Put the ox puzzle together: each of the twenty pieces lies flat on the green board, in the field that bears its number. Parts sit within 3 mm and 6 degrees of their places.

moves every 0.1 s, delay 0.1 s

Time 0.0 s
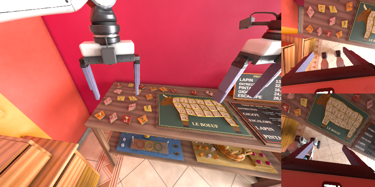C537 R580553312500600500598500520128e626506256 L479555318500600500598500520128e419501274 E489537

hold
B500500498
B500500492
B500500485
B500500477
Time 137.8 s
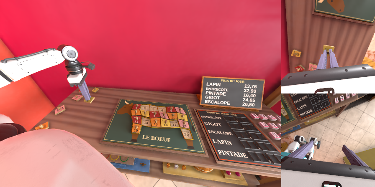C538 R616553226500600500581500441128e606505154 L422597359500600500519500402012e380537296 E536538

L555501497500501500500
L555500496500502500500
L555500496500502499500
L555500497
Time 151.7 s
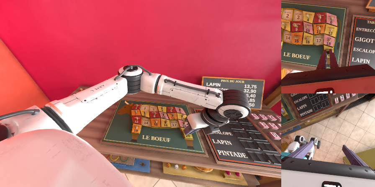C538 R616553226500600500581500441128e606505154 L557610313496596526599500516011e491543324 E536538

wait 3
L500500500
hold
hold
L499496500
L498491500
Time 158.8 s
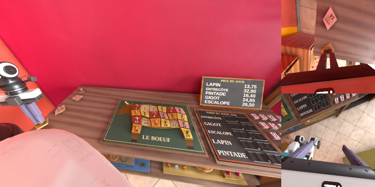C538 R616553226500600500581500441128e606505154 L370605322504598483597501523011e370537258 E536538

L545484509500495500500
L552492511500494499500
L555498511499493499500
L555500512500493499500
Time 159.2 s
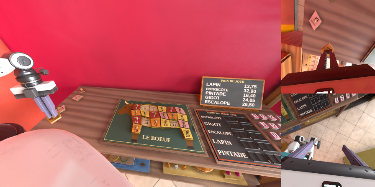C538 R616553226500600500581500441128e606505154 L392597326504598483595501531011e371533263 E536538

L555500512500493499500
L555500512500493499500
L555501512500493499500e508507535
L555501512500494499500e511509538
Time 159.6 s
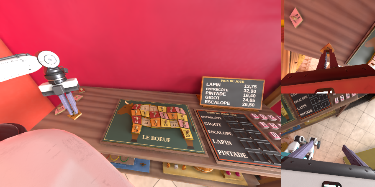C538 R616553226500600500581500441128e606505154 L413597331506598483592501540011e373533276 E536538

L555500512500494499500
L554500511500493500500
L554500511500493500500
L555500512501493499500
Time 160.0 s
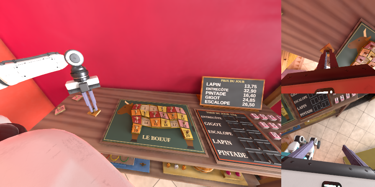C538 R616553226500600500581500441128e606505154 L437597336508598484588501548011e379536294 E536538

L555500512501493499500
L555500512500493499500
L555500512500494499500
L555500512501494500500e537504535
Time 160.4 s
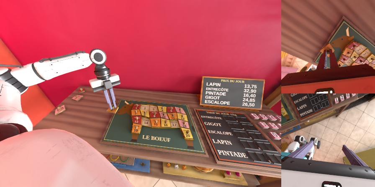C538 R616553226500600500581500441128e606505154 L464597342510598485581501558011e391540312 E536538

L554500512501493500500e540501531
L554500512501493499500e543501528
L555501511500494499500
L555502512500494499500
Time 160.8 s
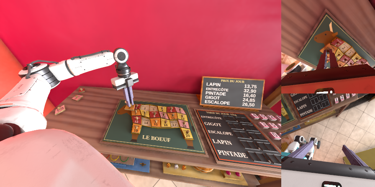C538 R616553226500600500581500441128e606505154 L488598347511598486575501566011e409542326 E536538

L554505512501493499500
L552509511501493500500
L546511509501495500500
L537512508501496499500
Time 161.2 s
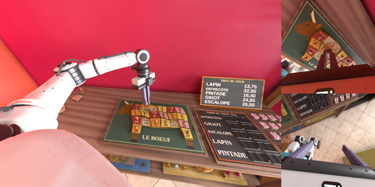C538 R616553226500600500581500441128e606505154 L511600352512598487569502573011e431544335 E536538

L524510506501497499500
L513507504
L506504502
hold
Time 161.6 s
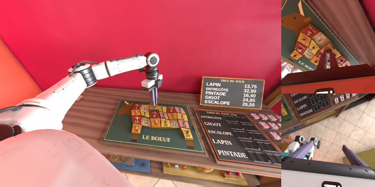C538 R616553226500600500581500441128e606505154 L521604354513598488566501575011e442546336 E536538

hold
hold
L499505501500499500500
L499510502
L499511502500499500500
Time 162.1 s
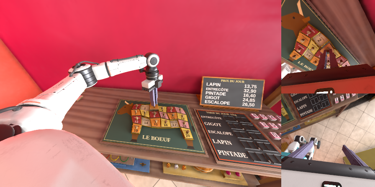C538 R616553226500600500581500441128e606505154 L521605354513598488566500575011e442546336 E536538

L500509501
L500507500
L500505500
L500503500
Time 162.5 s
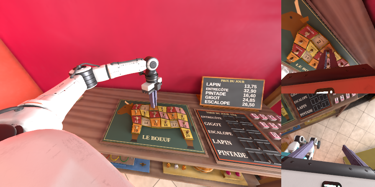C538 R616553226500600500581500441128e606505154 L520609355513598488565500576011e442548336 E536538

L500501500500500500517
hold
L500500500
hold
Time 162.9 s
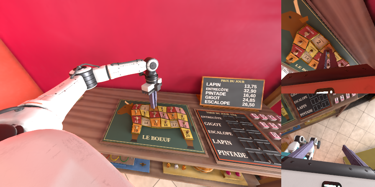C538 R616553226500600500581500441128e606505154 L520610355513598488565500576011e441548336 E536538

hold
hold
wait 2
L499496500
L498491500
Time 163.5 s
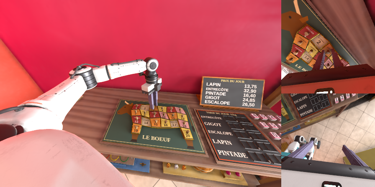C538 R616553226500600500581500441128e606505154 L520610355513598488565500576028e441548336 E536538

L491486502e492491500
L483485504
L471486506500500501500
L461490508501500501500
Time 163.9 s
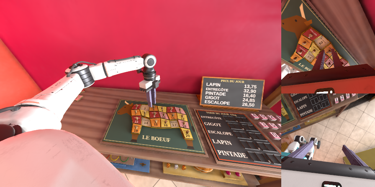C538 R616553226500600500581500441128e606505154 L517606356513598489565500576028e438546336 E536538

L454494510501500501500
L449499510501500502500
L447500511501500502500
L447500511501500502500
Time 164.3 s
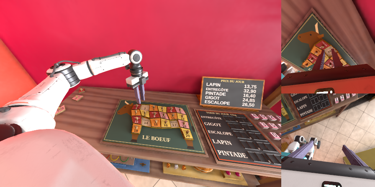C538 R616553226500600500581500441128e606505154 L497602360511599490565500576028e423544332 E536538

L447500511501500502500
L447501511501500502500
L447500511501500502500
L447500511501499502500
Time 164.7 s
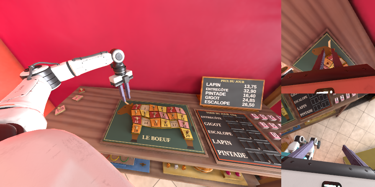C538 R616553226500600500581500441128e606505154 L474602364509599492565500576028e408544325 E536538

L447500511501499502500
L447500511501500502500
L447500511501500502500
L447500512501500502500
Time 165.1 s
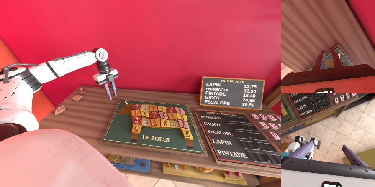C538 R616553226500600500581500441128e606505154 L451602369507600494565500576028e396542317 E536538

L447500512502500502500
L448500511502500502500
L447500511
L447501511501499502500
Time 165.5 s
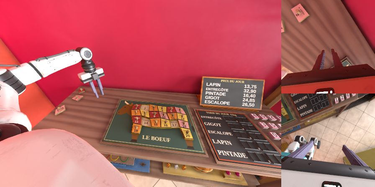C538 R616553226500600500581500441128e606505154 L428602374505600496565500576028e390540310 E536538

L447502511502499503500
L448504511
L448506512501500502500
L449508511502500502500
